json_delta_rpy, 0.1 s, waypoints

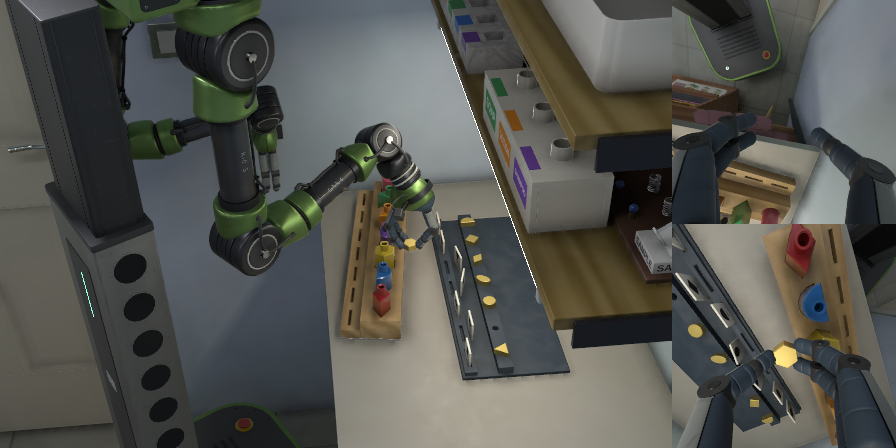R 443 -218 949, -2 1 -100, -61 79 2, 18, tips 0 -17 145, 12 19 147, -12 17 146. L 335 191 939, 0 1 -100, 38 93 1, 60, tips 0 39 145, 12 -38 146, -12 -38 146. Base. Camera -474 -1446 2108, 42 69 -59, 84 -55 -5

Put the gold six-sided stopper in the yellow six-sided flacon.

{"right": {"position": {"x": -14.1, "y": 48.1, "z": 11.4}, "rotation": {"roll": 0.6, "pitch": 0.4, "yaw": 8.5}, "grip": 0.03, "thumb": {"thumb_x": 0.0, "thumb_y": 11.9, "thumb_z": -4.9}, "index": {"index_x": 0.0, "index_y": -12.7, "index_z": -4.0}, "middle": {"middle_x": 0.0, "middle_y": -8.6, "middle_z": -3.2}}, "left": {"position": {"x": 0.1, "y": -0.5, "z": 0.1}, "grip": 0.48, "thumb": {"thumb_x": 0.0, "thumb_y": 0.7, "thumb_z": -0.2}, "index": {"index_x": 0.0, "index_y": -0.4, "index_z": 0.0}, "middle": {"middle_x": 0.0, "middle_y": -0.4, "middle_z": 0.0}}, "base": {"forward": -0.6, "left": -0.3, "turn_left": 0.0}}
